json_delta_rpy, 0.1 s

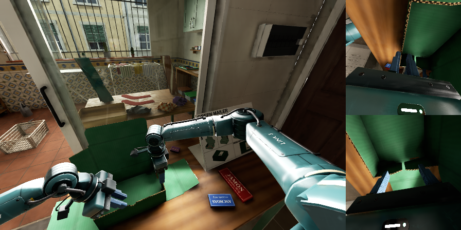R 465 -108 90, 2 -1 -100, 100 3 2, 79. L 385 43 114, -2 -51 -86, 100 -6 2, 18. Base. Camera 111 -34 583, 81 -32 -49, -37 -93 0

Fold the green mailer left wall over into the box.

{"left": {"position": {"x": 4.7, "y": 25.0, "z": 0.1}, "rotation": {"roll": 1.7, "pitch": -1.4, "yaw": -5.5}}}
